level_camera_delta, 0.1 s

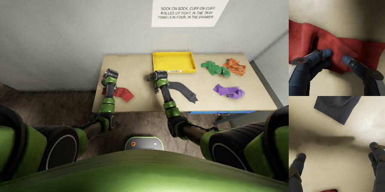R 73 796 506, 0 100 0, 51 0 -86, 126, tips 0 -75 145, 12 74 147, -12 74 147. L -296 831 482, 4 100 0, -100 4 6, 20, tips 0 19 145, 12 -18 147, -12 -18 146. Base. Head 0 63. Camera 1674, 0 89 45, 100 0 0

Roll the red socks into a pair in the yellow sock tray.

R500500500t500500500i500500500m500500500 L496500500500500498492t500495500i500505500m500505500 B500500500 E500500
